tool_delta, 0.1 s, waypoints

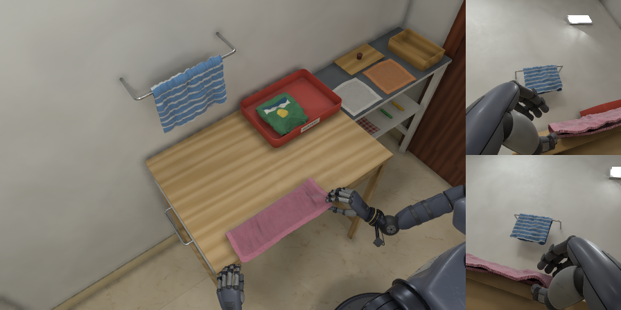R 257 1262 661, -91 30 27, -21 -92 33, 25, tips 15 28 124, 21 68 125, 4 69 125, -13 67 122, -28 70 110. L -79 1243 409, 16 30 94, 22 92 -33, 35, tips 15 -22 124, 21 -72 125, 4 -72 126, -13 -72 122, -28 -74 109. Base. Camera 2099, -7 81 58, 100 8 0

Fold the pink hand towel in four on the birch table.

R500501500501500500496t500500501i500498500m500496500r500496500l500496500 L500500501500500500501t500500500i500501500m500500500r500500500l500500500 B500500500
